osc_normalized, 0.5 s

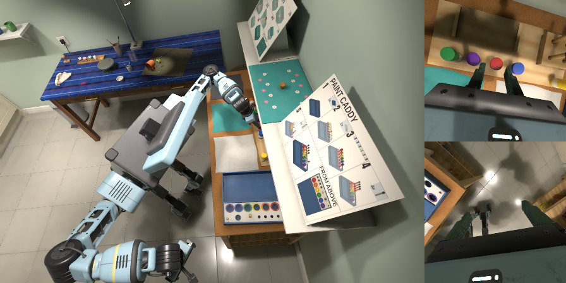R 469 -334 233, 0 0 -100, 0 -100 0, 110. L 427 486 92, 41 27 -87, 54 -84 0, 41. Base. Camera 672 -261 1127, -35 41 -84, 87 48 -12

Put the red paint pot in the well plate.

[0.000, 0.000, 0.000, 0.000, 0.000, 0.000, -1.00, 0.052, 0.030, -0.102, 0.000, 0.000, 0.000, 0.25, 0.000, 0.000, 0.000]
